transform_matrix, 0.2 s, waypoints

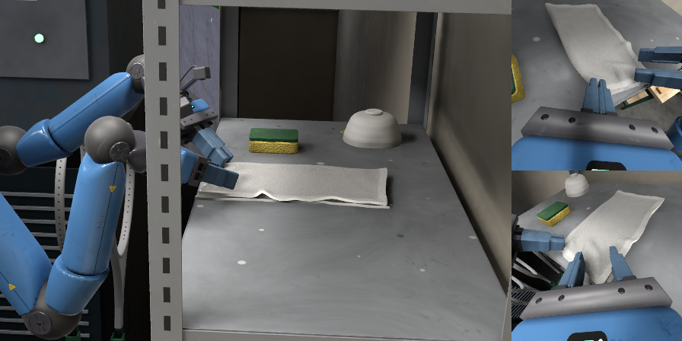R 468 -482 1406, 90 -7 -43, -8 -100 0, 47. L 541 -401 1398, 16 -81 -56, -98 -19 0, 4. Camera -360 -1473 1885, 64 69 -34, 74 -67 2
right matrix: 0.427 -0.075 0.901 0.468 -0.034 -0.997 -0.068 -0.482 0.903 -0.002 -0.429 1.406; gripper: 0.047
left matrix: 0.109 -0.981 0.158 0.541 -0.548 -0.192 -0.814 -0.401 0.830 0.002 -0.558 1.398; gripper: 0.004

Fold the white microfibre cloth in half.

right matrix: 0.435 -0.093 0.896 0.468 -0.042 -0.996 -0.083 -0.481 0.900 -0.002 -0.437 1.397
left matrix: 0.108 -0.982 0.158 0.542 -0.548 -0.191 -0.814 -0.401 0.829 0.002 -0.559 1.397; gripper: 0.000
